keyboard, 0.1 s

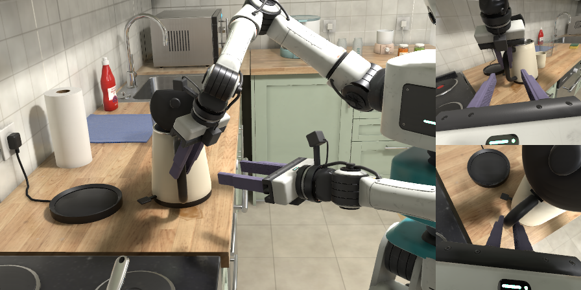R -106 444 993, -40 86 32, 65 2 76, 23. L 19 413 900, -75 14 64, 65 0 76, 64. Camera 572, -2 36 93, 100 4 0

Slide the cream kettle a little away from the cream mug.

R> d8 s3 q2 x23
